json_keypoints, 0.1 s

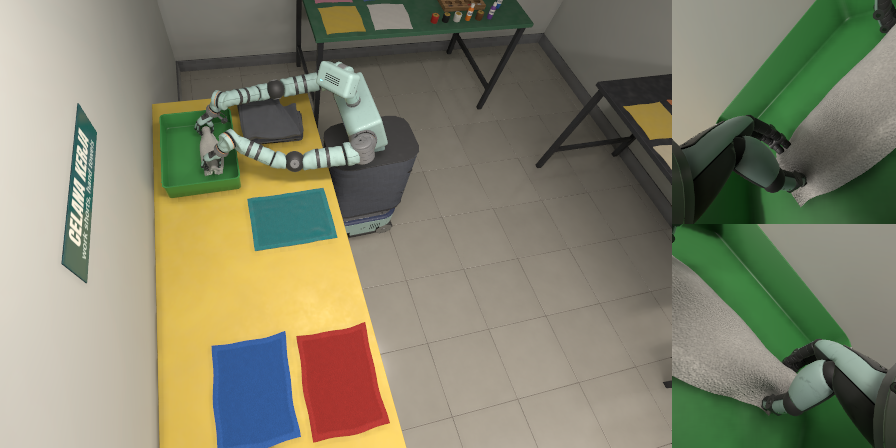R 808 -133 31, 0 0 -100, 100 0 0, 37, tips 13 16 105, 18 65 107, 4 66 106. L 800 87 39, 0 0 -100, -100 1 0, 37, tips 13 -15 105, 18 -64 106, 4 -66 106. Base. Camera 674 1283 1532, -20 -46 -87, -96 26 9
{"right": {"points": [808.7, -132.8, 151.1, 779.8, -132.8, 31.1, 836.7, -132.7, 31.0], "thumb": [12.7, 15.6, 105.4], "index": [17.8, 64.7, 106.5], "middle": [3.6, 65.6, 106.0]}, "left": {"points": [800.3, 86.6, 158.8, 771.7, 86.7, 38.8, 829.2, 86.3, 38.8], "thumb": [12.7, -14.7, 105.3], "index": [17.6, -64.1, 106.2], "middle": [3.6, -65.6, 106.0]}, "base": [0.0, 0.0, 0.000]}

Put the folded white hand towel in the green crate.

{"right": {"points": [807.6, -132.7, 153.4, 757.1, -132.6, 33.5, 857.7, -132.1, 33.3], "thumb": [12.7, -10.4, 103.4], "index": [17.3, 86.4, 105.3], "middle": [3.6, 89.6, 105.0]}, "left": {"points": [801.2, 86.1, 158.3, 751.0, 86.4, 38.3, 851.6, 85.7, 38.4], "thumb": [12.7, 10.3, 103.3], "index": [17.6, -87.0, 105.0], "middle": [3.6, -89.6, 105.0]}, "base": [0.0, -0.1, 0.000]}
